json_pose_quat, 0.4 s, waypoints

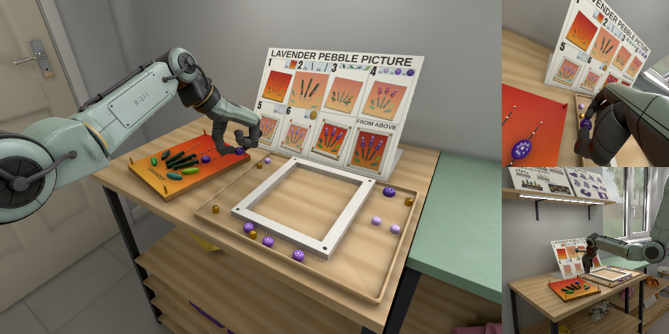R 625 -90 64, 1 0 -100, 73 -68 1, 10, tips 23 35 128, 24 75 131, 8 53 81, -13 50 72. Base. Camera 50 -395 416, 77 37 -52, 40 -91 -6
{"arm": {"position": [0.625, -0.090, 0.064], "rotation": [0.002, 0.917, 0.398, 0.003], "gripper": 0.010, "thumb": [0.023, 0.035, 0.128], "index": [0.024, 0.075, 0.131], "middle": [0.008, 0.053, 0.081], "ring": [-0.013, 0.050, 0.072]}, "base": [0.000, 0.000, 0.000]}

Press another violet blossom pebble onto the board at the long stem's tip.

{"arm": {"position": [0.641, -0.017, 0.066], "rotation": [0.000, 0.971, 0.238, 0.001], "gripper": 0.000, "thumb": [0.023, 0.038, 0.127], "index": [0.025, 0.071, 0.129], "middle": [0.008, 0.053, 0.080], "ring": [-0.013, 0.051, 0.071]}}
